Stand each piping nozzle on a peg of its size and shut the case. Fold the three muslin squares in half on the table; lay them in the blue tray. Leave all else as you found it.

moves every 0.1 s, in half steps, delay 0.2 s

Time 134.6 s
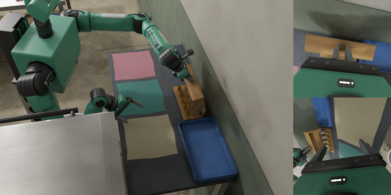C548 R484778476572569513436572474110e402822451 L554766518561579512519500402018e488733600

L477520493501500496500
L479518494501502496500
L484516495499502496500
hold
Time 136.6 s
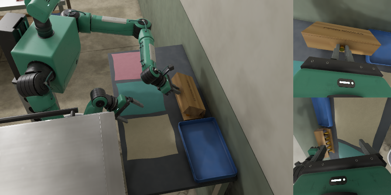C548 R485778476572569513436572474110e402822451 L540785516571569514519500402018e488745601

L493534498501502496500
L494528500501502496500
L496526499501500496500
L496520501
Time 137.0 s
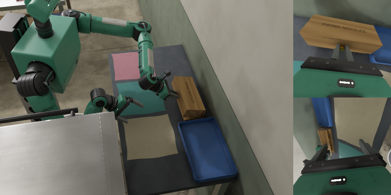C548 R485778476572569513436572474110e402822451 L539794515574565514518500402018e487748601

L496512501
hold
L494500500500500500500
hold
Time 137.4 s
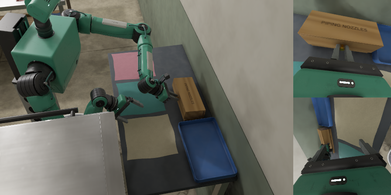C548 R485778476572569513436572474110e402822451 L539797515575564514519500402018e487750600

hold
L496502501
L496504501
L496506501
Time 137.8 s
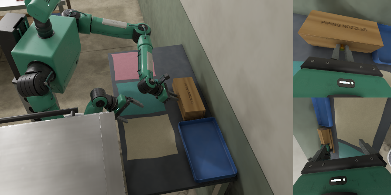C548 R485778476572568513436572474110e402822451 L539797515575564514519500402018e487750600

L496508501
L496508501
L496508501
L496510501
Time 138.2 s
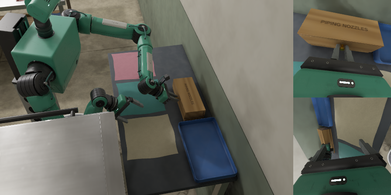C548 R485778476572569513436572474110e402822451 L539799515575564514519500402018e487751600

L496510501
L496510501
L496500501500500500500
hold
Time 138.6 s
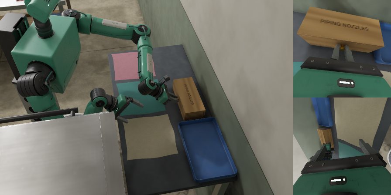C548 R484778476572568513436572474110e402822451 L540800515576564514519500402018e487752600

hold
hold
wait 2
L496500501501500502518
hold
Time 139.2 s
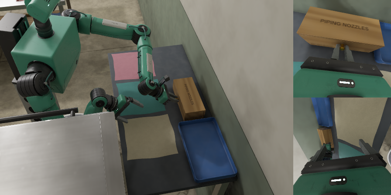C548 R484778476572568513436572474110e402822451 L540800515575564514519500402018e487752600

hold
hold
L497500503500500500504
L494498502
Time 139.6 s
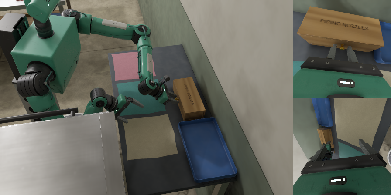C548 R484778476572568513436572474110e402822451 L539800515575565514519500402036e487752600

L489494499
L480490498
L476486497
L472484497
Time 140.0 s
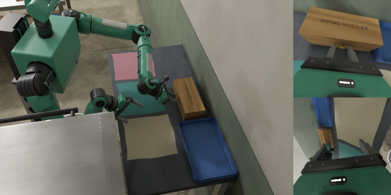C548 R484778476572569513436572474110e402822451 L537798515575565514518500402040e487751600

L470484497
L473486496
L480488498
L485492499
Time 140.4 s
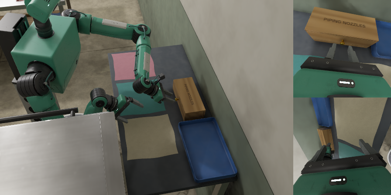C548 R484778476572568513436572474110e402822451 L531794514575564514518500402040e487751600

L489496499
hold
hold
L499500503
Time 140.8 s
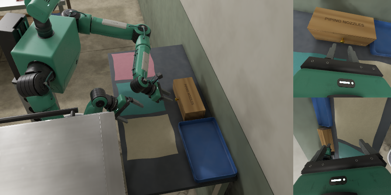C548 R484778476572568513436572474110e402822451 L530793514575564514519500402040e487750599

R496498501 L499498503e500496494
R496492501e504488501 L498490501e500490494
R499482503e504480501 L496482501e498486494
R499474503e504470501 L496476501e498482494
R499466503e504464501 L497468503e498474494
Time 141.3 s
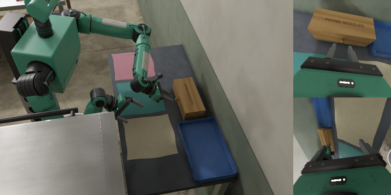C548 R484776476572568513436572474110e402820451 L530791514575564514519500402040e487747599

R496460501e506458500 L498460501e498466494
R496454501e512454498 L498454501e498462494
R498450501e518452498 L496450501e499462496
R499454503e513454500 L497456503e499464496
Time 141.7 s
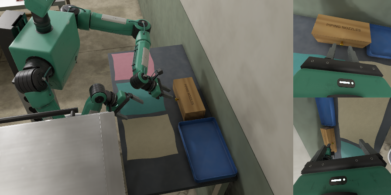C548 R484768476572568513436572474110e403812451 L530784514575564514519500402040e487739599

R497458503e506456500 L499458503e498464494
R497460503e504456501 L496460501e498466494
R499460503e506456500 L496458501e498466494
R499458503e506456500 L496460501e498466494
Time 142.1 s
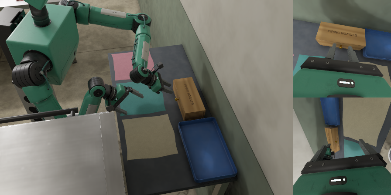C548 R484757476572569513436572474110e404802450 L530772514575565514519500402040e487729599

R496456501e506456500 L499458503e498464494
R496460501e504456501 L496460501e498464494
R497460503e506456500 L496460501e498464494
R499460503e506456500 L496460501e498466494
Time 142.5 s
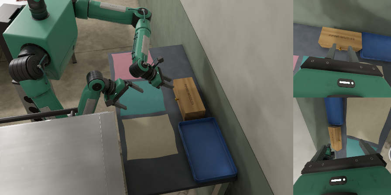C548 R484749476572569513436572474110e404793450 L530764514575565514519500402040e487720599

R499458503e506456500 L499458503e498464494
R496460501e504456501 L497460503e498464494
R496458501e506456500 L496460501e498464494
R499460503e506456500 L496462501e498466492
